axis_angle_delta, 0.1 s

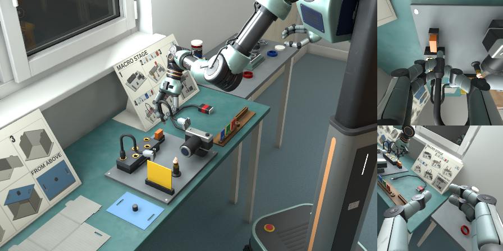R 432 -49 1036, 40 88 -24, 87 -29 41, 30, tips 0 -24 146, 12 23 146, -12 23 147. L 328 548 858, -26 39 -88, -84 -54 0, 10, tips 0 14 145, 12 -14 146, -12 -13 146. Base. Camera -1023 1004 1744, 77 -32 -55, -38 -92 0

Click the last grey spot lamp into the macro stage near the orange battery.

right position: 0.0 0.0 0.0; rotation: 0.99 -0.06 -0.12 0.1; gripper: 3.0; thumb: 0.0 0.0 0.0; index: 0.0 0.0 0.0; middle: 0.0 0.0 0.0
left position: -0.8 4.5 -0.8; rotation: 0.52 0.19 -0.83 13.3; gripper: 0.0; thumb: 0.0 -2.4 -1.3; index: 0.0 2.1 -1.0; middle: 0.0 1.8 -0.8
base: 0.0 0.0 0.0
